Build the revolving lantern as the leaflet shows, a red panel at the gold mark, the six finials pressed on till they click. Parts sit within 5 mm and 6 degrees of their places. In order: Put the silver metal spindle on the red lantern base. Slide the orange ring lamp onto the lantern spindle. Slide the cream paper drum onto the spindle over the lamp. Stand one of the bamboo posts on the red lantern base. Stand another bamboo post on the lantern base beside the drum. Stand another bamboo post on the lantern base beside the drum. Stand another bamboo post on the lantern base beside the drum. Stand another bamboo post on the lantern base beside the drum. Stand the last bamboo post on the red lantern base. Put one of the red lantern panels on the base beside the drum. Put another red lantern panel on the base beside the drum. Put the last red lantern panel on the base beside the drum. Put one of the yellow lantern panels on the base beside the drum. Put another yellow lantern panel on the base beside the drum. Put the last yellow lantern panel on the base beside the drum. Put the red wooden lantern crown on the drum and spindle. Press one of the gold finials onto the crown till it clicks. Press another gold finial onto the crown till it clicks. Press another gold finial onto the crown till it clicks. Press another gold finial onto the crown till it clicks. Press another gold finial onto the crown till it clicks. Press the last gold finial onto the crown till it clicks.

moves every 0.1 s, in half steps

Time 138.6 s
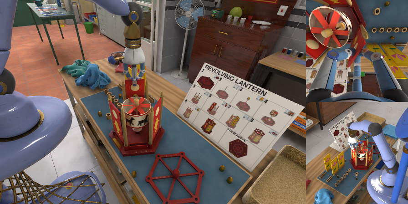C538 R485588397501600498489502599001t500487646i504503645m494504644e415489378

R500510500
R500510500
R500510500
R500512500
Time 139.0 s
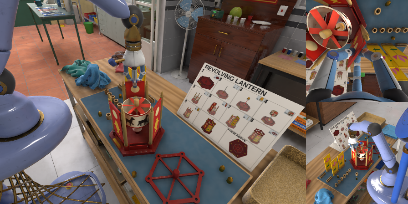C538 R485591397500600498489502599001t500487646i504503645m494504644e415489379

R500512500
R499512498
R499512498
R500510500
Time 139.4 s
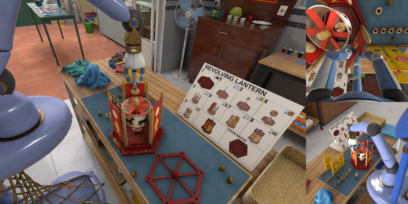C538 R485593397500600498489502599001t500487646i504503645m494504644e416490380

R501510502
R500510500
R500510500
hold
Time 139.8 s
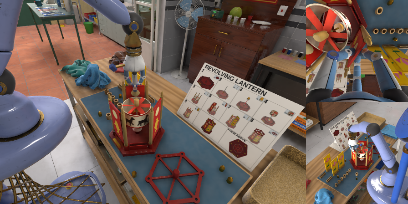C538 R485596397500600498489502599001t500487646i504503645m494504644e417491380

hold
Rt500517491i481488485m518489487
Rt500507496i491495494m508495495
Rt500499500i501500500m499500500
Rt500499500i501500500
Rt500499500i501501500m499501500
Rt500499500i501501500m499501500
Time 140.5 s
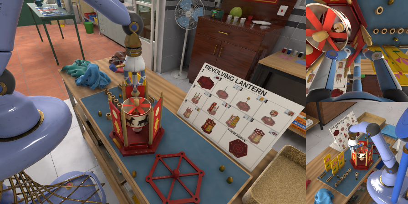C538 R485596397500600498489502599006t500485646i506505646m492505645e417491380

Rt500498499i502501499m499501499
hold
Ri501500500m499500500
Rt500500501i505503501m497501502
Rt500499501i508504501m494503502
R500494500t500496501i509505501m492504502
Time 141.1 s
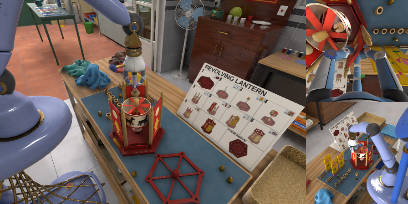C538 R485596397500600498489502599014t500483646i511507646m489507645e417491380

R500486500i507503501
R499474498m496502501
R500464500m498501500
R499462504500510500500
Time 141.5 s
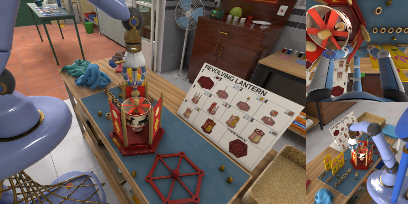C538 R485591397501600498489502599025t500479647i518510646m483510647e416489379

R499468511500524500500
R500476521500534500500
R501484529500538500500
R501492535500538500500
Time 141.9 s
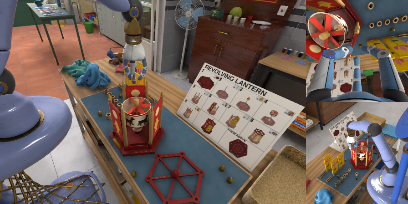C538 R485585401500600498511502599026t500479647i518510647m482510646e414489380

R502496539500538500500
R503500543502538499500e500516534
R504504545502538499500
R505508547502538499500
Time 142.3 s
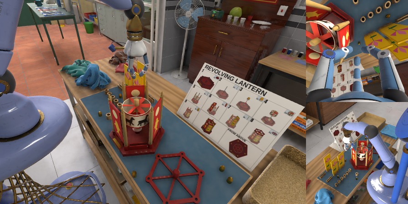C538 R486585410500600498538502592026t500479647i518510647m482510646e414492386

R505508547502538499500
R505508549502538499500
R503508549502538499500
R503510547500536500500
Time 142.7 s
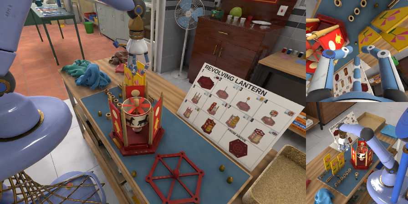C538 R487587421500600499563501578026t500479647i518510647m482510646e415497393

R505510547500536500500
R504508539502528499500
R502506527502520499500
R502502514502512499500
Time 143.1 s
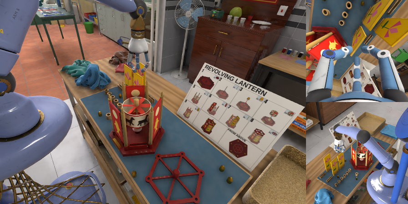C538 R487589429500600499578501563026t500479647i518510647m482510646e416501398

hold
hold
hold
R499516498
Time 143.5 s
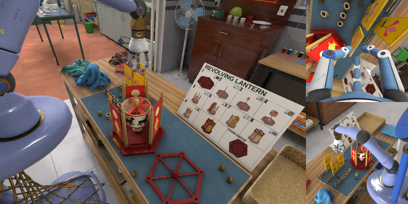C538 R487589430500600500579500561026t500479647i518510647m482510646e416501399

R499532498500502500500
R500540500
R500538500t500503500i498499500m502499500
R498530501t500505500i496498500m504498500
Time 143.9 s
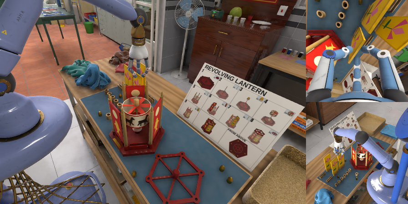C538 R487597429500600499580501560024t500481647i517510647m483510646e418503400

R498520501t500505500
R500510500t500505500i496497500m504498500
Rt500505500i496497500m504498500
Rt500505500i496497500m504498500
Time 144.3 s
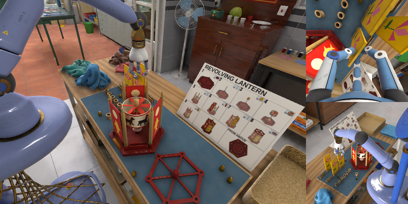C538 R487599430500600499580501560013t500487647i513507647m487508647e418504401

Rt500505500i495498500m504497500
Rt500499500i500500499m504497500
Rt500499499i501500499m505497499
Rm505496499
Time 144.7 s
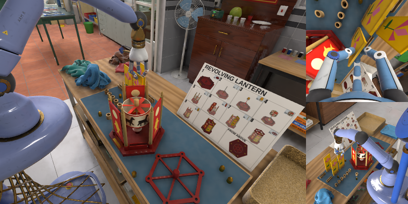C538 R487599430500600499580500560010t500486647i512507646m491506647e418504401

Rm505496499
Rt500502499i499499500m501498499
Rt500510495i490494494m509494493
R500498500t500518491i480489488m518488486
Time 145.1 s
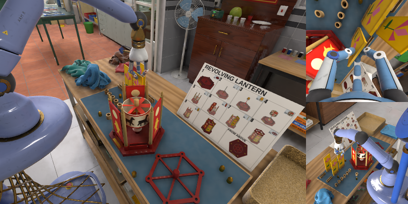C538 R487599430500600499580501560004t500487646i508505644m495505645e418504401

R499488498t500522487i477487483m522485481
R499474498t500520488
R500460500
R501450497500498500500m520485483e489488493
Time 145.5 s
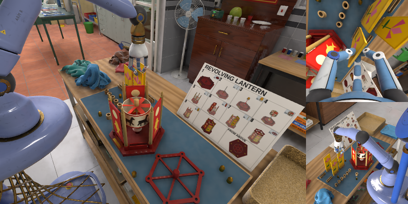C538 R487593429500600500580500560001t500489646i506505644m496505645e417503400

R513446483500492500500
R529448465500484500500
R551462442500478500500
R564478425500476500500
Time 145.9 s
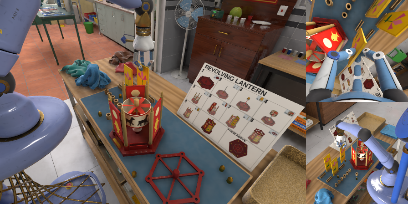C538 R495584421500600500572500570001t500489646i506505644m496505645e419500395

R572492416500476500500
R573496413500476500500
R573498413500476500500
R573498413497476499500
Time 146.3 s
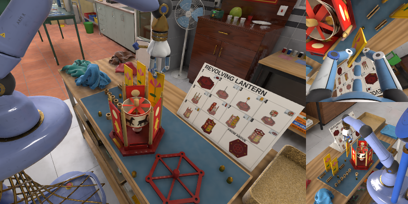C538 R511583402499600500558501582001t500489646i506505644m496505645e431503388

R571498414497478499500m520484483e554528472
R568498413499478498500e557530467
R566500411500476500500e554532459
R558498406499474498500m522485482
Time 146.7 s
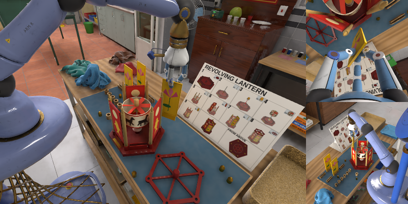C538 R525583384499600499543502590001t500489646i506505644m496505645e443509381

R533498401499474498500
R505496398499472498500
R479494395500470500500
R459494400498470501500
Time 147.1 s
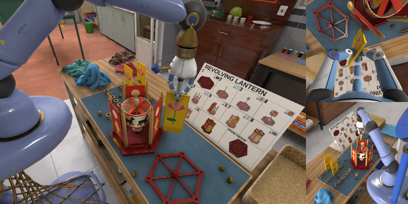C538 R526582362500600499522501597001t500489646i506505644m496505645e446507371

R443494407497472499500
R429494424498472501500
R411496451498474501500e434444484
R397500474498478501500e419442490
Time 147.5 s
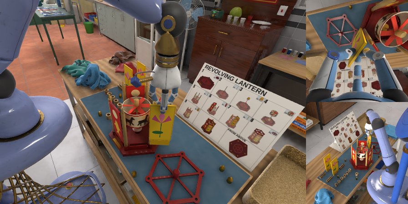C538 R509582347501600498503502600001t500489646i506505644m496505645e435495364

R394508498498480501500
R405518512499480503500
R435528519499484503500
R465530522499490503500
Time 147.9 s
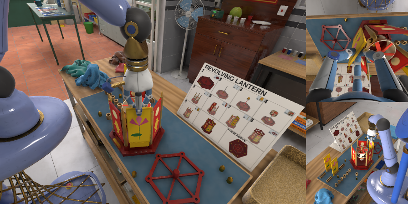C538 R492586349501600498490502599001t500489646i506505644m496505645e420486362

R486520515
R496506508
R499500503501500502500
hold
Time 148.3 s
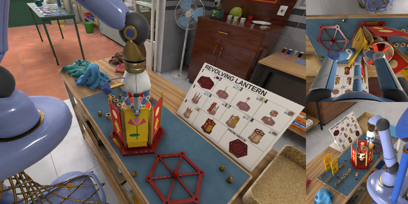C538 R491588351500600497489503599001t500489646i506505644m496505645e419486362

hold
R501498497
R503498497502502499500
R503500503
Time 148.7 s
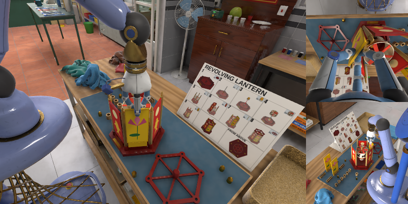C538 R492588351500600498490502599001t500489646i506505644m496505645e420487362

R501500508
R499500511
R499500511
R499500511
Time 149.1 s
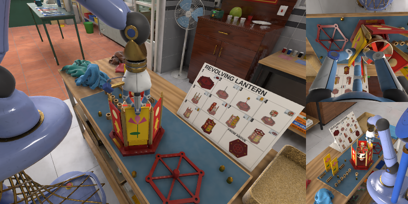C538 R491588353500600498490502599001t500489646i506505644m496505645e420487363

R499502509
R499506504
R501510502
R500512500
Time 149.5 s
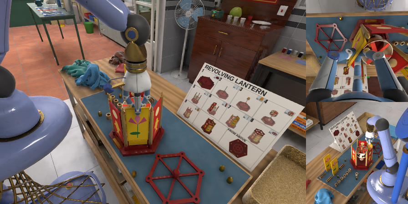C538 R491589354500600498490502599001t500489646i506505644m496505645e420487363

R500512500
R500510500
R500510500
R500510500
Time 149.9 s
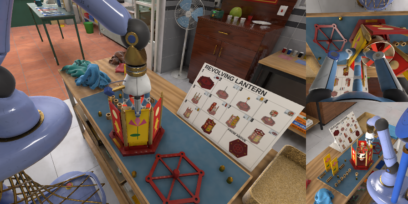C538 R491592354500600498489502599001t500489646i506505644m496505645e421487364

R500512500
R500512500
R500510500
R500510500
